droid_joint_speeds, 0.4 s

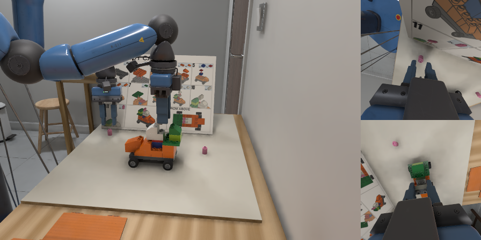R joints -26 34 75 0 -109 21, 569 24 152, 0 0 -100, 8 -100 0, 31. L joints -4 -18 124 8 -102 112, 328 166 61, 4 -15 -99, 96 28 0, 26. Torso joints 704. Base. Camera 743 -614 396, -18 92 -36, 98 20 1

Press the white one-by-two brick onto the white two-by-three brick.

[0.00, 0.01, -0.11, 0.00, 0.10, 0.00, 1.00, -0.01, -0.02, -0.19, -0.02, 0.20, 0.00, 0.72, 0.000, 0.000, 0.000, 0.000]
